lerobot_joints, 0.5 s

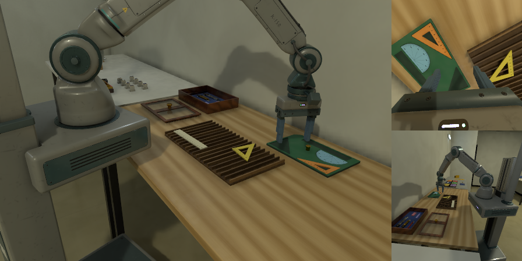R joints 34 49 -13 90 15 43 74, 477 -389 69, 0 0 -100, -79 62 0, 73. Torso joints 515. Base. Camera -284 -718 437, 67 63 -41, 69 -73 0
{"j1.pos": 34.0, "j2.pos": 49.3, "j3.pos": -13.5, "j4.pos": 89.9, "j5.pos": 15.1, "j6.pos": 42.5, "j7.pos": 74.1, "grip.pos": 67, "t1.pos": 514.9, "forward.pos": 0.0, "left.pos": 0.0, "turn_left.pos": 0.0}

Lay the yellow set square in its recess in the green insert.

{"j1.pos": 25.1, "j2.pos": 38.2, "j3.pos": -18.3, "j4.pos": 117.9, "j5.pos": 25.0, "j6.pos": 27.8, "j7.pos": 92.6, "grip.pos": 67, "t1.pos": 514.9, "forward.pos": 0.0, "left.pos": 0.0, "turn_left.pos": 0.0}
